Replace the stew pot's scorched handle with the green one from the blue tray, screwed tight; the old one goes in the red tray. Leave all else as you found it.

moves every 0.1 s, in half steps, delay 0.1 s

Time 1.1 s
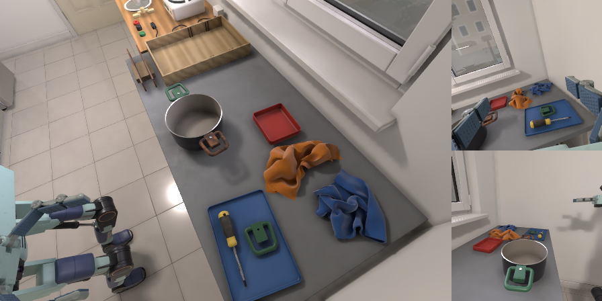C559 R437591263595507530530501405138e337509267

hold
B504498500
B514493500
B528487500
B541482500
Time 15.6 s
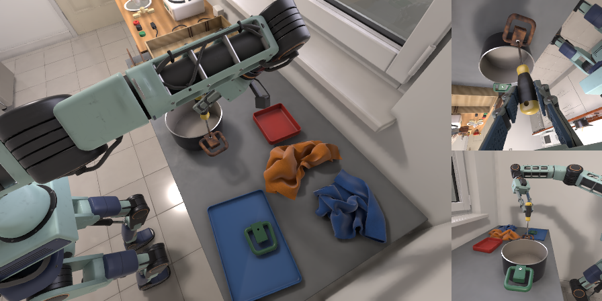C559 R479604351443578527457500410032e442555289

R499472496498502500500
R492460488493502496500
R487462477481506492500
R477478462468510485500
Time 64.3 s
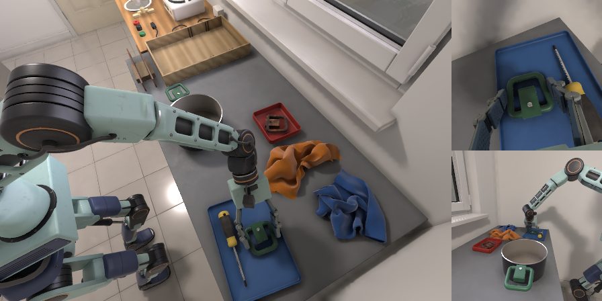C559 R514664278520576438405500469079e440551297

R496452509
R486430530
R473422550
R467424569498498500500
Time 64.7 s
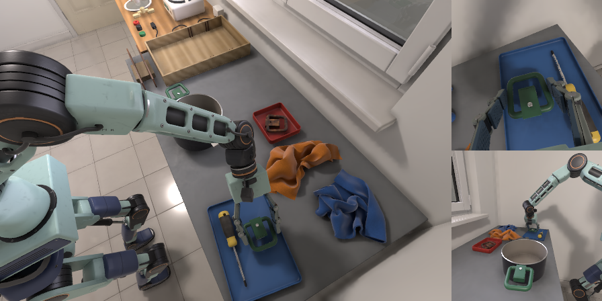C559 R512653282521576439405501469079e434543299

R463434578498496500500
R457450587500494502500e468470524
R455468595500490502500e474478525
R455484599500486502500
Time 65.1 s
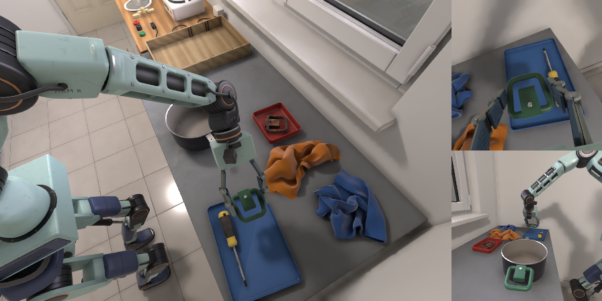C559 R503640300524576439406501465079e426535305

R454494601500486500500
R452502600500486500500
R452504600500486500500
R453506598500488502500
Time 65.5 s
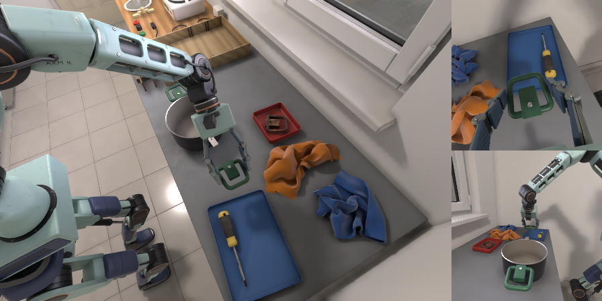C559 R492639322530576442411501454079e422533314

R456508593500490500500
R466510575500494500500
R474508554
R486504530
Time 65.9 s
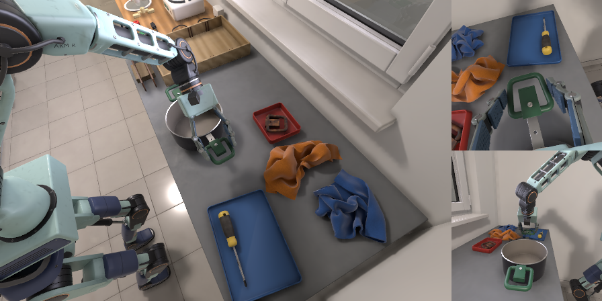C559 R484641341534575444414500449079e420536323

hold
R500502500
Re506502493
hold
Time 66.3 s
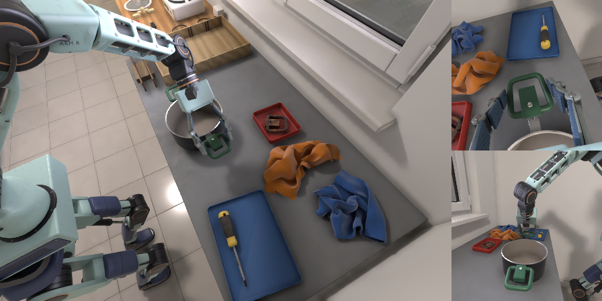C559 R482641343534576444414500449079e420537323

hold
hold
R497500503503498497500
R494500507506498493500
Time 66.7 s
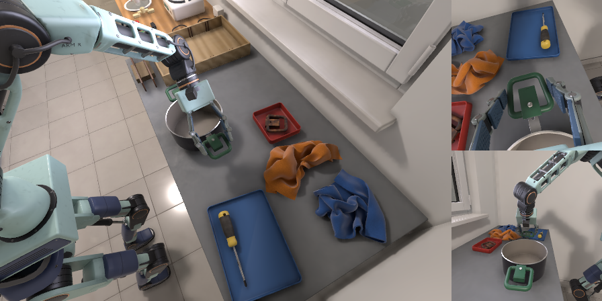C559 R482641343534576444414501449079e420536322

R494500511506498493500
R494500511506498493500
R492502509506498493500
R491502506506500493500
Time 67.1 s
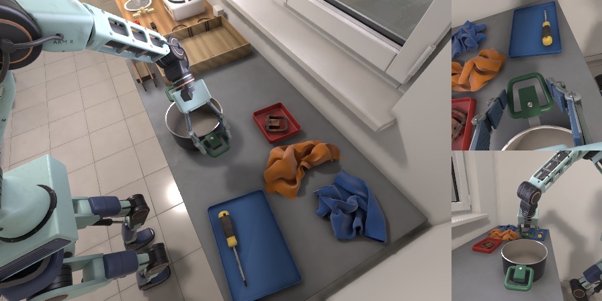C559 R481641345539576448415508448079e418534322

R492502507506500491500
R492502507504500493500
R495504505503500497500
R500508502
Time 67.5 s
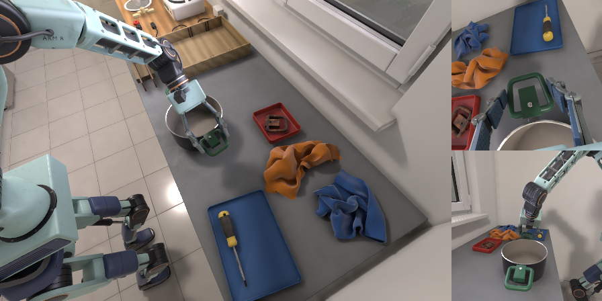C559 R479642347543575451416514448079e416533323

R502506500500500500500
R504502501
R503500503
hold
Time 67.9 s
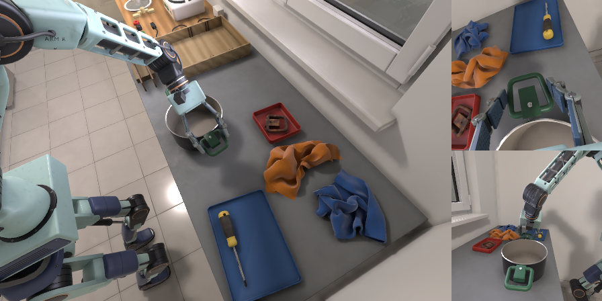C559 R480643347543576451416515448079e417533323

R503500503494500507500
R505502503491500514500
R505504505490500518500
R503504505491500514500
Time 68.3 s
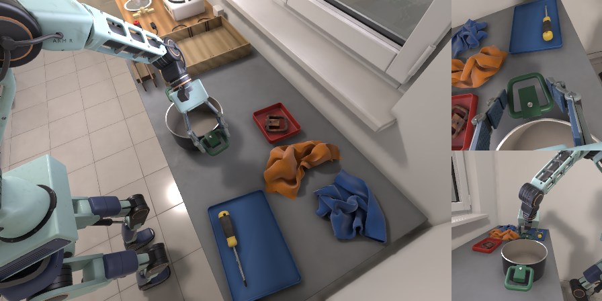C559 R480643347537576447415505448079e420537325

R499504504494500507500
R500506502
hold
R500504500
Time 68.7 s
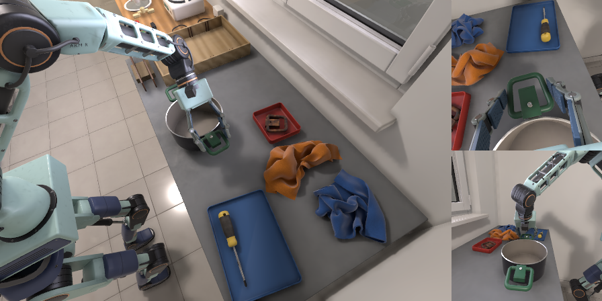C559 R481644348534576445415499447079e421539326

R498504500
hold
hold
R500500500500500500514
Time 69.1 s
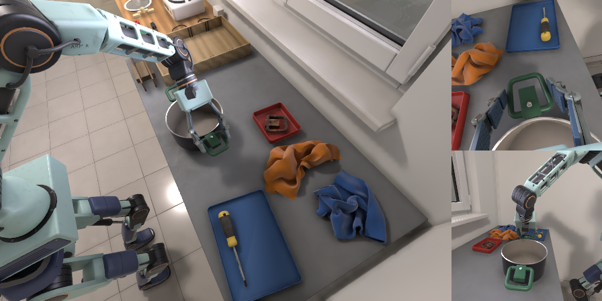C559 R480645348534576445415499447079e421539326

hold
hold
hold
hold
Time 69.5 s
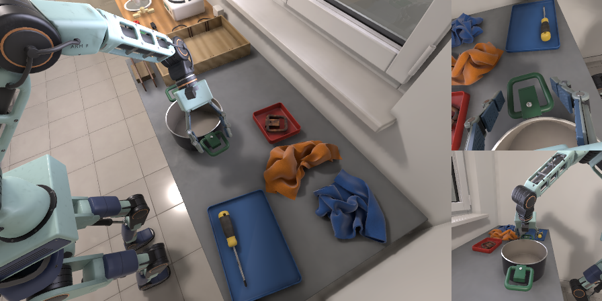C559 R480645348534576445415499447094e421539326

R500486500
R500462500500500502460
R500448502499486512460
R497450503502466531460
